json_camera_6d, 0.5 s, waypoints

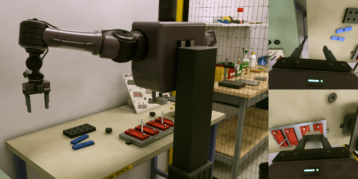R 142 57 1681, -1 97 25, 73 -16 67, 50. L -439 83 1248, -1 97 25, 74 -16 65, 72. Base. Camera 1500, 1 -97 -25
{"right": {"position": [0.142, 0.057, 1.681], "rotation": [-0.684, -0.193, 0.703, 0.729, -0.162, 0.665], "gripper": 0.050}, "left": {"position": [-0.439, 0.083, 1.248], "rotation": [-0.670, -0.192, 0.717, 0.742, -0.158, 0.651], "gripper": 0.072}, "base": [0.000, 0.000, 0.000]}

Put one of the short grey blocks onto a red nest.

{"right": {"position": [0.029, 0.115, 1.537], "rotation": [-0.717, -0.183, 0.672, 0.697, -0.172, 0.696], "gripper": 0.040}, "left": {"position": [-0.439, 0.084, 1.247], "rotation": [-0.670, -0.191, 0.717, 0.742, -0.158, 0.651], "gripper": 0.072}, "base": [0.000, 0.000, 0.000]}
